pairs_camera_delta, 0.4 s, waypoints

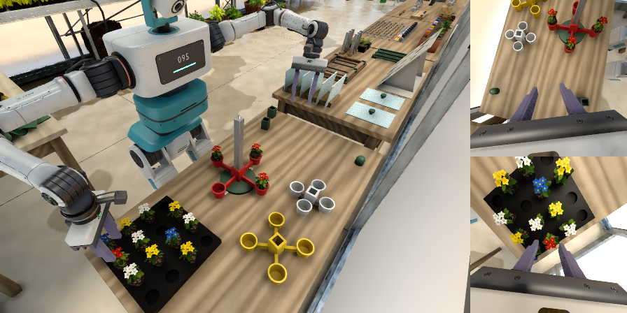R -333 245 644, 0 72 70, 10 69 -71, 53. L 273 -234 981, -12 90 42, -94 -24 24, 58. Base. Camera 749, 0 -72 -69

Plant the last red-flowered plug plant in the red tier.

R: position x=-2 y=+3 z=-4 rotation rx=-0.3 ry=+0.1 rz=+0.6 | L: position x=+0 y=+0 z=+0 | base forward=+0 left=+0 turn_left=+0.0
